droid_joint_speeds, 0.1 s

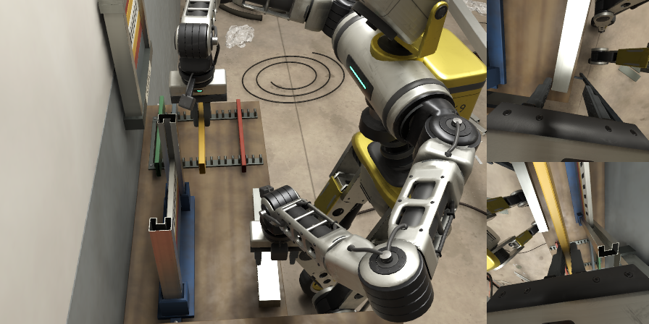R joints 104 26 -90 98 -77 100 -6, 417 -83 1064, -3 -9 -100, 98 -20 -1, 12. L joints 93 50 -119 126 79 -61 153, 320 161 856, -3 -12 -99, -97 23 0, 61. Torso joints 423. Base. Camera 548 744 1790, -18 -67 -72, -97 26 0

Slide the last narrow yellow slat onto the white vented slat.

[0.04, -0.75, 0.01, -1.19, -0.06, 0.12, -0.43, 1.00, 0.00, 0.00, 0.00, 0.00, 0.00, 0.00, 0.00, 0.45, 0.000, 0.000, 0.000, 0.00]
